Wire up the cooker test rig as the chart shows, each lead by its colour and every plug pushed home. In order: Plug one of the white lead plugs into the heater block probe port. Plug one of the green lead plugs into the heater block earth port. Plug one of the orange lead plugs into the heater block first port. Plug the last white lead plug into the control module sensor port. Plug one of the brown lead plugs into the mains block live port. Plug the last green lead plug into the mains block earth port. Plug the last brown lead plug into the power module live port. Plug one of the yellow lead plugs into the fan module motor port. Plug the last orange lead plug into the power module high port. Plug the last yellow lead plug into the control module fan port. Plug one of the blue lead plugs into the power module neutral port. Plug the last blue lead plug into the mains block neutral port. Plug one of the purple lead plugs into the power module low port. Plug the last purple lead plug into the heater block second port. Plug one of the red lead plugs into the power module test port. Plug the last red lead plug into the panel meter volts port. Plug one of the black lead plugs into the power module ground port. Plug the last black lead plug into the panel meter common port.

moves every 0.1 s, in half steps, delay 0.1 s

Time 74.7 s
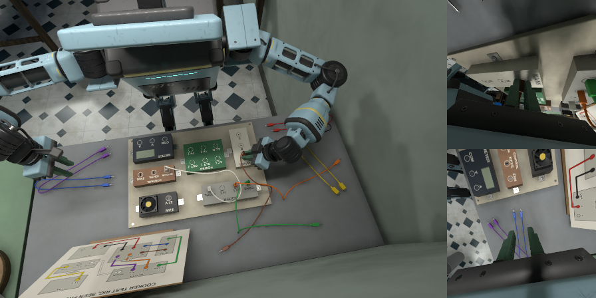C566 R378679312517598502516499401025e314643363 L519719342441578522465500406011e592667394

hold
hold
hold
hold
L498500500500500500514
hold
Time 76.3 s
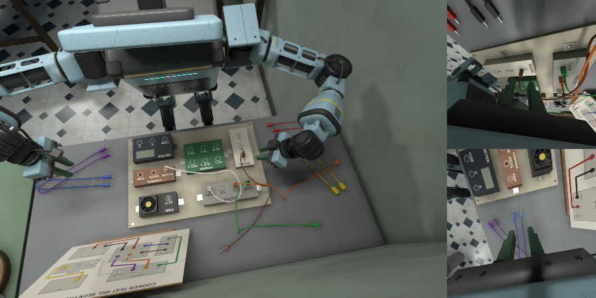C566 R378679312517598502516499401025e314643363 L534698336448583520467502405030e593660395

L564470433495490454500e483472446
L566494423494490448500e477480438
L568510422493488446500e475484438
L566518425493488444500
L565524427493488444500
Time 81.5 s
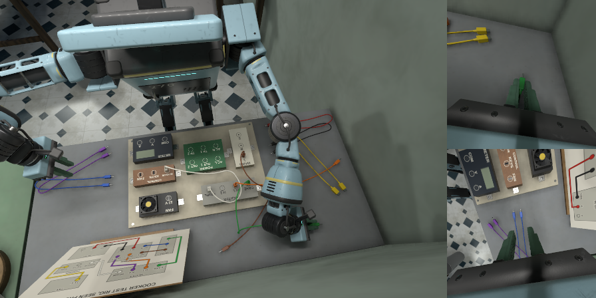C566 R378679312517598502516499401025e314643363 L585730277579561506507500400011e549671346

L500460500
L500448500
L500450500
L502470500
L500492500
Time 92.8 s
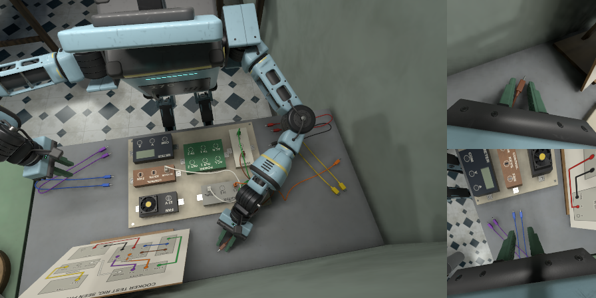C566 R378679312517598502516499401025e314643363 L498729257459561433415500552025e562676356

L500510500e497492497
L500500500e500502500
hold
hold
hold
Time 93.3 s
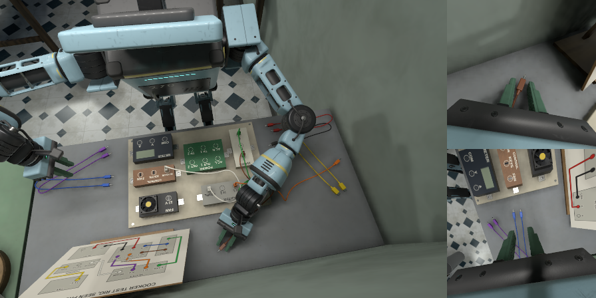C566 R378679312517598502516499401025e314643363 L498729257459561433415500552025e562676356

hold
hold
L500500500500500500475
hold
hold
hold
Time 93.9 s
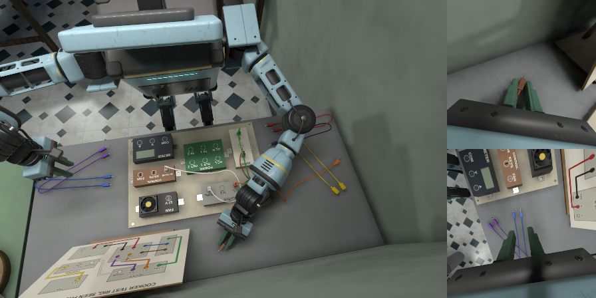C566 R378679312517598502516499401025e314643363 L498729257459561433415500553011e562676356

hold
hold
L501496498
L501482498
L500464500
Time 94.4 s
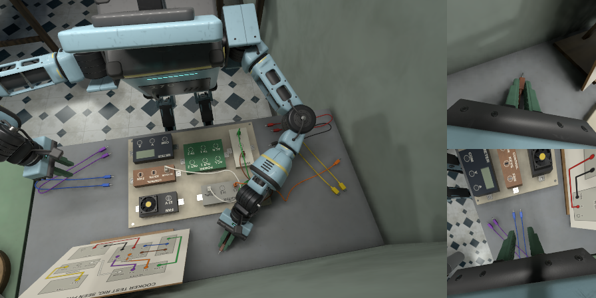C566 R378679312517598502516499401025e314643363 L498728257459561433415500552011e563675355

L498448500
L498446500
L500466500
hold
L500500500
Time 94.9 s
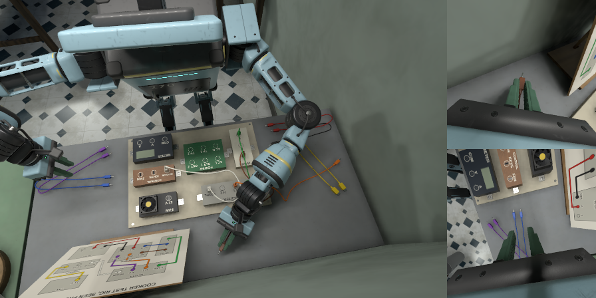C566 R378679312517598502516499401025e314643363 L498718257459561433415500553011e565670355

hold
L501494504502500500500
L508470515510496498500
L517444527520492497500
L523422536530490495500
L527414545537488493500
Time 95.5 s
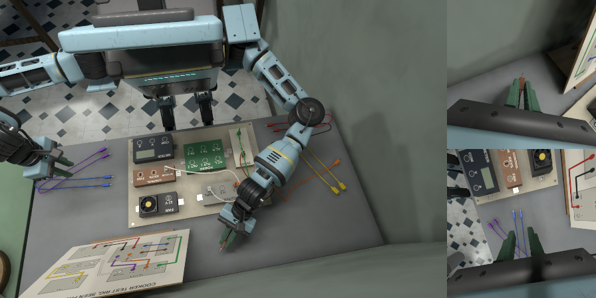C566 R378679312517598502516499401025e314643363 L500710261462568438413496549011e568662356

L529410553541484492500
L531416560545484491500
L540430575547484491500
L548446587549484490500e511442514
L550468599551482490500
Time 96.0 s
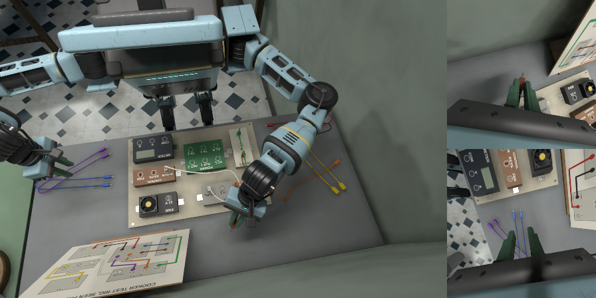C566 R378679312517598502516500401025e314643363 L509689278475590465407487533011e571645358

L546486606551482490500
L531498614551482490500
L507500617551482490500e506482509
L475500613551482490500e493482496
L451500606552482492500e479490480
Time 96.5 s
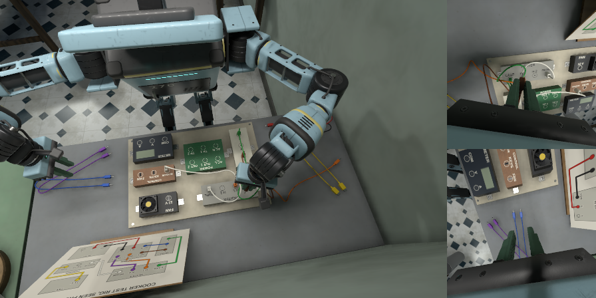C566 R378679312517598502516500401025e314643363 L517686307486599505402486511011e574640362

L435500598550484492500e471496472
L427500591547484491500e463502466
L425508590545484491500e461508464
L429524583543484492500e466518469
L447554562540486495500e468538471
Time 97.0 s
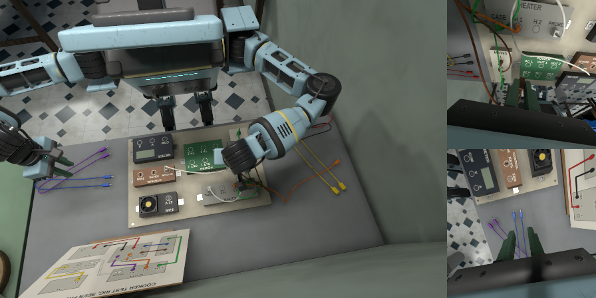C566 R378679312517598502516500401025e314643363 L499687332491589544401494491011e565641354

L466578539534488496500e476552477
L484590520522492497500e484556485
L496582507e492546494
L500564502e498532499
L500544500
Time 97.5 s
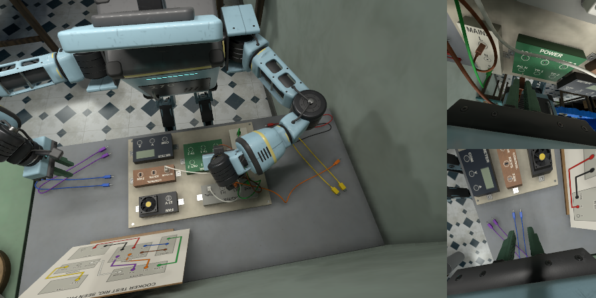C566 R378679312517598502516499401025e314643363 L493707340490578561401500483011e561653350

L500522500
L500506500
hold
hold
hold
L500504500
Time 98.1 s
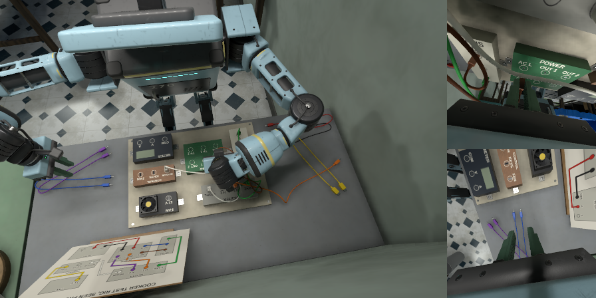C566 R378679312517598502516499401025e314643363 L493711340490579561401500483011e561655350

L500508500
L500510500
L500510500
L500510500
L500510500
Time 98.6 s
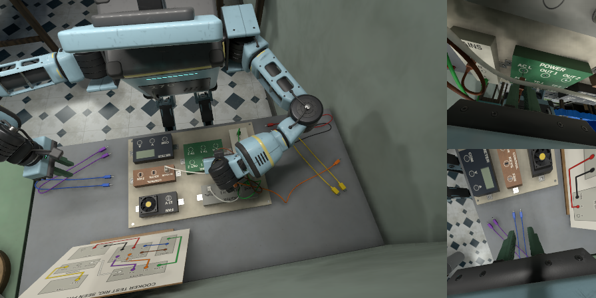C566 R378679312517598502516499401025e314643363 L493714340490579561401500483011e561656350

L500510500
L500508500
L500500500
hold
hold
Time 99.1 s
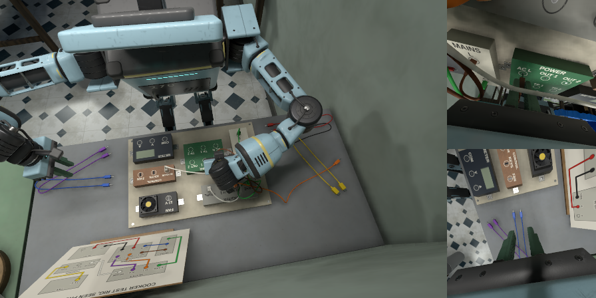C566 R378679312517598502516499401025e314643363 L493714340490579560401500483011e560657350

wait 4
L500502500
L500504500
L500506500
hold
L499504502
L499504502
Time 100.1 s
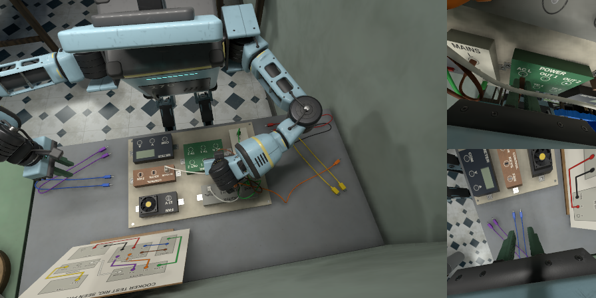C566 R378679312517598502516499401025e314643363 L493715339490579560401500483011e560657350

L500506502
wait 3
L500506502
L500506500
L499506502
hold
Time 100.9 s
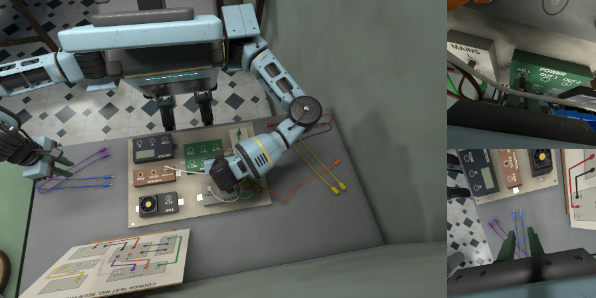C566 R378679312517598502516499401025e314643363 L493716339489579561401500483011e560658350

L499504504
L499504502
L500506502502500500500
L500508502
L500508502
L500510502
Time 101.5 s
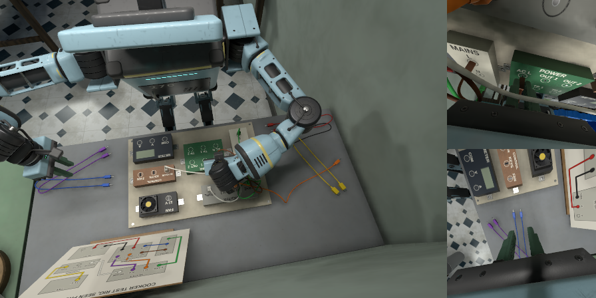C566 R378679312517598502516499401025e314643363 L493716339490579561401500483011e560658350

L500512502
L500512502
L500514502
L500514502
L500514502502500500500
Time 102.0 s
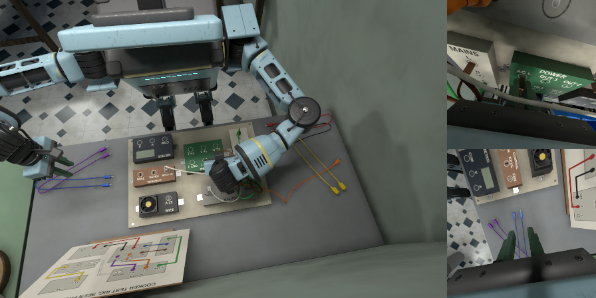C566 R378679312517598502516499401025e314643363 L493717339490578561401500483011e560659350

L500512502
L500512502
L500512502502500500500
hold
L501514504
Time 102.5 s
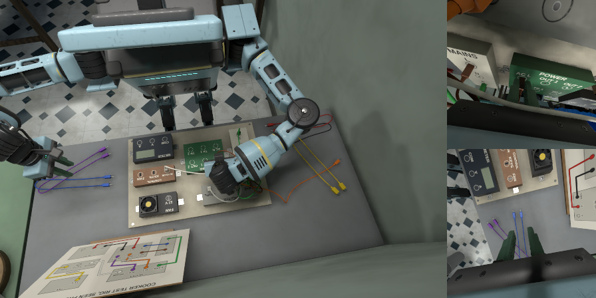C566 R378679312517598502516499401025e314643363 L493718339489577563401500483011e559660349

L501516504500500500500
L501516504502500500500
hold
L501516504502500500500
L500500498500500500500
